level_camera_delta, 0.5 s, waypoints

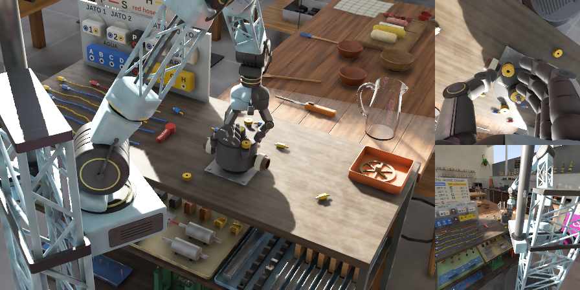R 127 1018 1569, 1 100 -1, -100 1 7, 39, tips 0 -33 176, 30 30 178, 0 30 178, -30 30 178. Base. Camera 2010, 2 56 83, 100 -4 0

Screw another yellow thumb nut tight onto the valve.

R501512501500439501497t500503499i500499500m500498500r500497500 B500500500
